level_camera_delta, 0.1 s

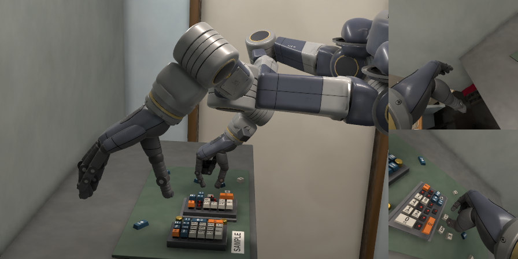R 53 553 1292, 0 100 0, -99 0 14, 12, tips 15 28 124, 15 66 126, 7 44 74, -10 41 66, -22 39 59. L -93 320 724, 0 100 0, 99 0 -12, 96, tips 15 12 123, 21 -106 124, 4 -106 125, -13 -107 122, -28 -104 102. Base. Camera 607, 1 30 95, 100 -2 0

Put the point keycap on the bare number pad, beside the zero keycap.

R500506501500500500499t500500500i500500500m500500499r500500500l500500500 L500500500 B500500500
